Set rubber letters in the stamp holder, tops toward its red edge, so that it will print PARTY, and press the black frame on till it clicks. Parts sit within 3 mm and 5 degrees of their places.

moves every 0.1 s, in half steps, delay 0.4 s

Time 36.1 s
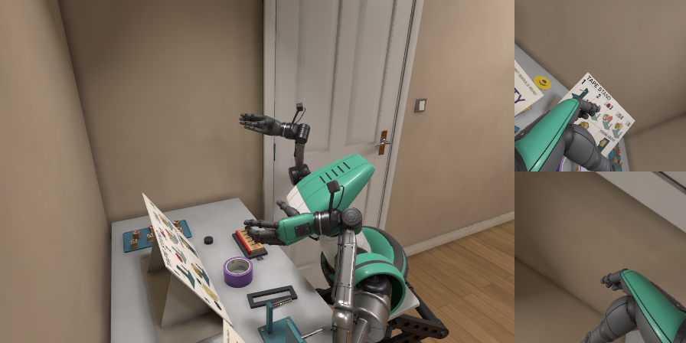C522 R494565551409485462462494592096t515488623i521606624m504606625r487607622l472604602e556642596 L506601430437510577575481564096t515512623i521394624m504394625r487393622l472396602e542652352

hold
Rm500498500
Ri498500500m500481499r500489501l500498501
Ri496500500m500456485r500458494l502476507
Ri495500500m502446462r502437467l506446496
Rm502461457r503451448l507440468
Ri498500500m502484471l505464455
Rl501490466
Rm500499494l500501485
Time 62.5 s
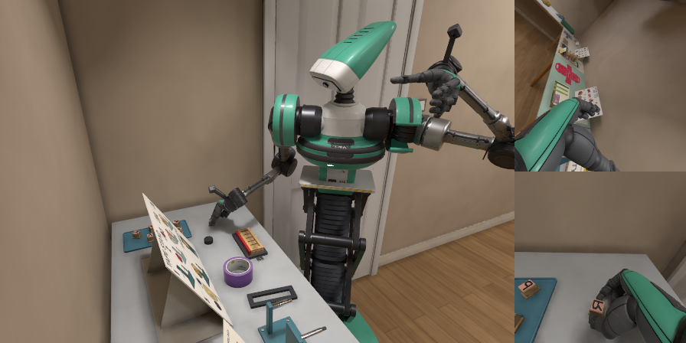C522 R454672540447585497495500600019t515523624i515569625m507545564r490542558l478541552e535622580 L586519418405509469468481593096t515512623i521394624m504394625r487393622l472396602e686567459

R500496500r500500502l500500503
R500478500m500500502
R498456500500498500500r500500501
R480440489500492500500
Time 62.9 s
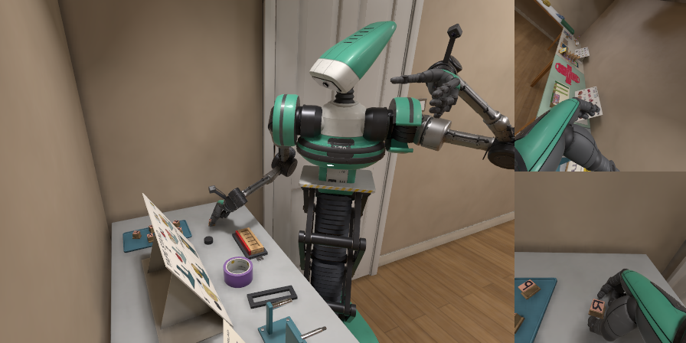C522 R454672540447585497495500600021t515521624i516572625m507544572r490540564l478539558e535622580 L586519418405509469468481593096t515512623i521394624m504394625r487393622l472396602e686567459

R454434477500482502500e455500506
R423446461499474504500e434502502
R401466449499466504500e414496500
R390484445499462504500e410492499
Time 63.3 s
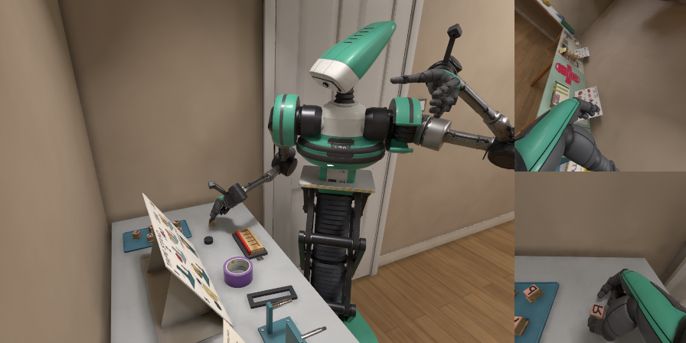C522 R453664539447585496493500600021t515521624i516572626m507544574r490540566l478539559e534622580 L586519418405509469468481593096t515512623i521394624m504394625r487393622l472396602e686567459

R390496445499462506500e417492492
R403504450499466506500e433494488
R418510458499472504500e448492487
R443516470498482501500e464496487
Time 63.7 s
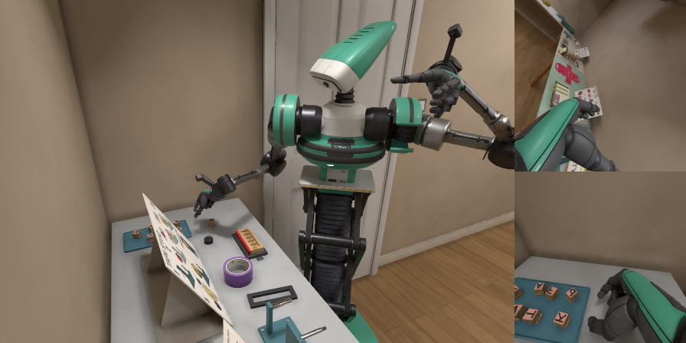C522 R434656529448584483470500595021t515521624i516572626m507544574r490540566l478539559e517621580 L586519418405509469468481593096t515512623i521394624m504394625r487393622l472396602e686567459

R465520481498490501500
R483516492
hold
hold
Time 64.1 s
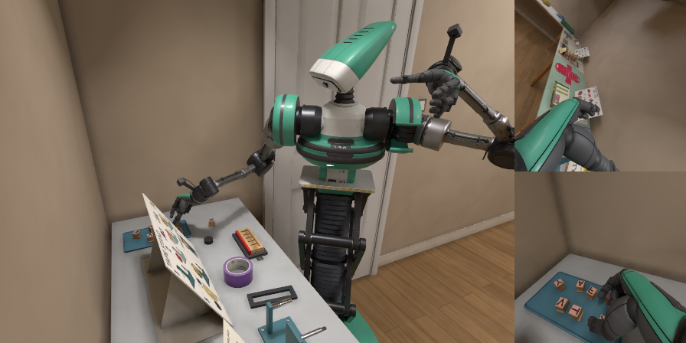C522 R416658520450582472452500588021t515521624i516572626m507544574r490540566l478539559e505620577 L586519418405509469468481593096t515512623i521394624m504394625r487393622l472396602e686567459

hold
hold
hold
R500502502
hold
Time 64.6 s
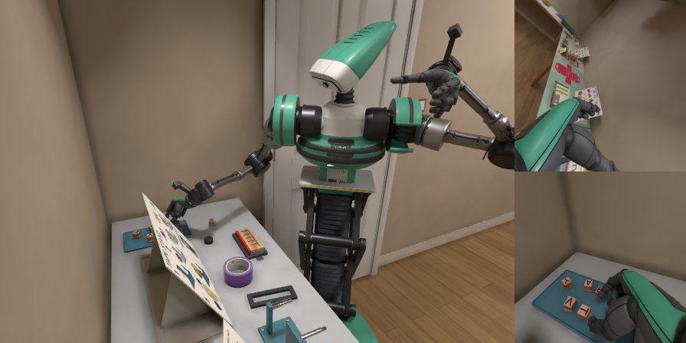C522 R414659519450582471450500587021t515521624i516572625m507544574r490540566l478539559e504620576 L586519418405509469468481593096t515512623i521394624m504394625r487393622l472396602e686567459

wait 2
R493502496
R481508491
R472518487
R471530485
R476536488500502500500
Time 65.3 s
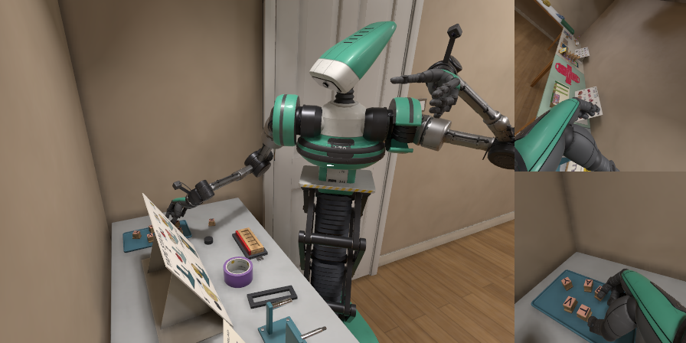C522 R414660519450582471450500587021t515521624i516572625m507544574r490540566l478539559e504620576 L586519418405509469468481593096t515512623i521394624m504394625r487393622l472396602e686567459

R483536492
R491530496e492500490
R496522499
hold
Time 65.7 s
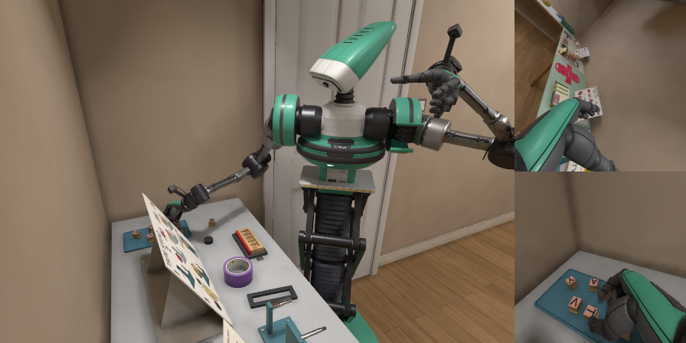C522 R408665516450582471451500587021t515521624i516572625m507544574r490540566l478539559e501622571 L586519418405509469468481593096t515512623i521394624m504394625r487393622l472396602e686567459

R502504500
hold
hold
Rt500502500i500497500
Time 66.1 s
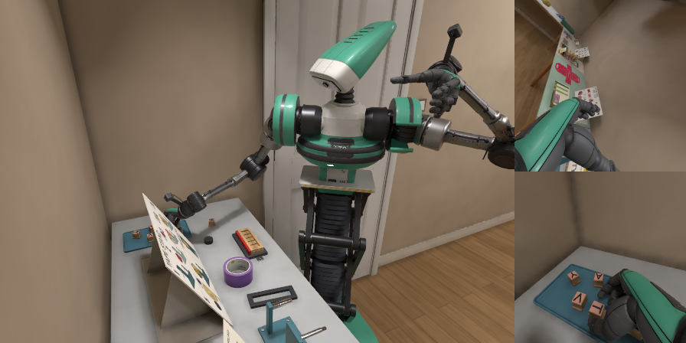C522 R407671515450582472451500587021t515521624i516572625m507544574r490540566l478539559e500622569 L586519418405509469468481593096t515512623i521394624m504394625r487393622l472396602e686567459

Rt500505500i500495500
hold
R498500500t500504500i500495500
Rt500503500i500495500
Rt500503500i500495500
Rt500504500i500494500
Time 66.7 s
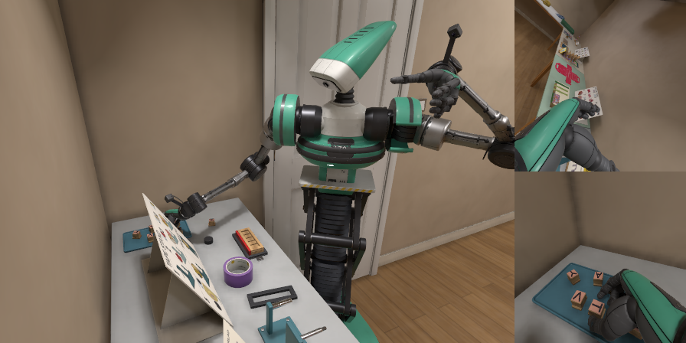C522 R407671515450582472451500587017t515525624i516568626m507544574r490540566l478539559e500622569 L586519418405509469468481593096t515512623i521394624m504394625r487393622l472396602e686567459

Rt500501500i500498500
Rt500505499i501493498m500500499r500500499
Rt501512496i502487495m500500497r500500497l501501498
Rt501518495i502483494
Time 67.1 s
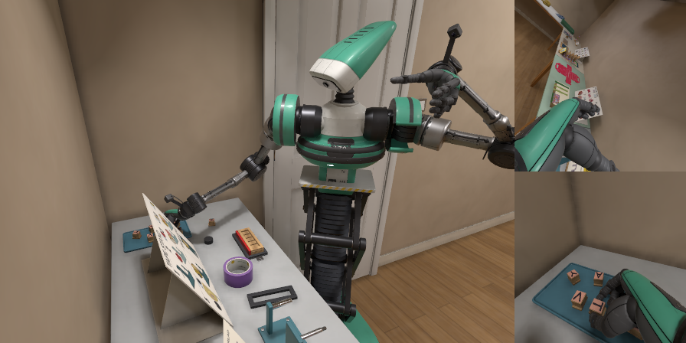C522 R406671515450582472451500587011t515528624i516563626m507544574r490540566l478539559e500622569 L586519418405509469468481593096t515512623i521394624m504394625r487393622l472396602e686567459

Rm500500497r500500497l501501497
Rm500500497r500500497
Rt502517495i503484494m500500497r500500497l500500498
Rm500500497r500500497l500500498
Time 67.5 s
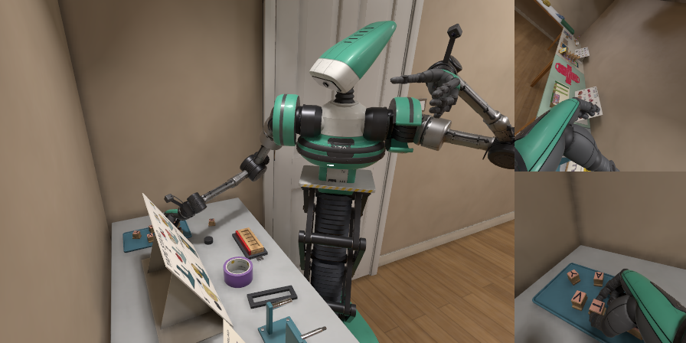C522 R406671515450582472451500587009t515528624i516560625m507544572r490540564l479540558e500622569 L586519418405509469468481593096t515512623i521394624m504394625r487393622l472396602e686567459

hold
R500494500m500500497r500500497l500501498
R500474500
R502448500m500500497r499501498l500501498
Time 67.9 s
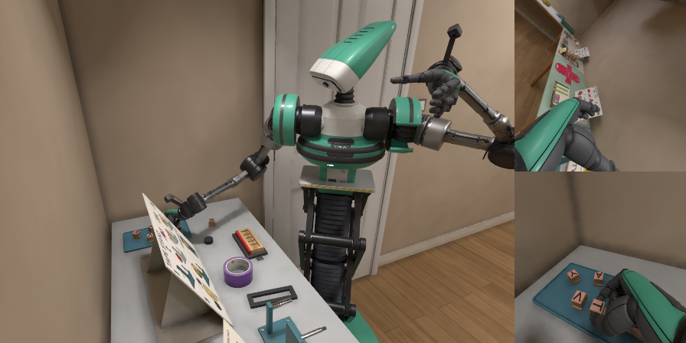C522 R406671515450582472451500587008t515529624i516561625m507544569r491540561l479540555e500622569 L586519418405509469468481593096t515512623i521394624m504394625r487393622l472396602e686567459

R502418500502500499500e487488513
R502394500503500497500m500501498r500501499l500501498e478482513
R504378499504500491500e468480505
R506370499507498487500m500501499r500501499e461478499
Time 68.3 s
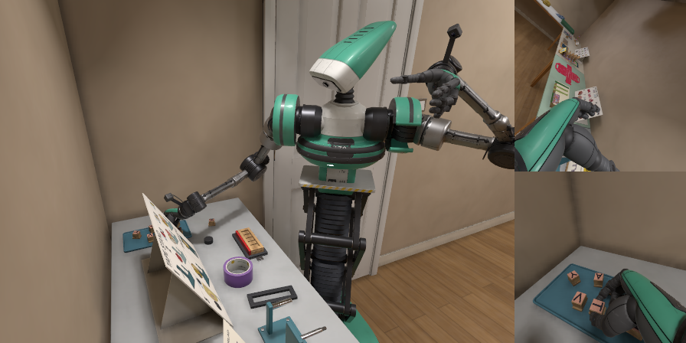C522 R406667515450582472451500587008t515529624i516561625m507544566r491540558l479541553e499622570 L586519418405509469468481593096t515512623i521394624m504394625r487393622l472396602e686567459

R510372500510486486500e459474500
R514382501510474484500e463470508
R514406501512460486500r499502499e477472519
R512428501511448490500e493476529
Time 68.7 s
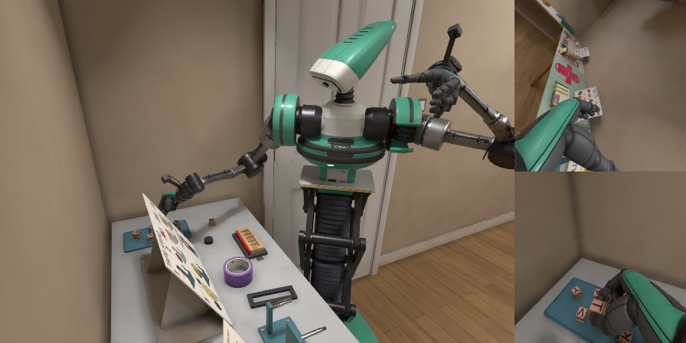C522 R407645515453584474451500587009t515529624i516561625m507545563r490541557l478542551e493618572 L586519418405509469468481593096t515512623i521394624m504394625r487393622l472396602e686567459

R512444501508442492500e505482532
R512446501508442494500e508484529
R516450500507442496500e507484524
R519450498509442496500
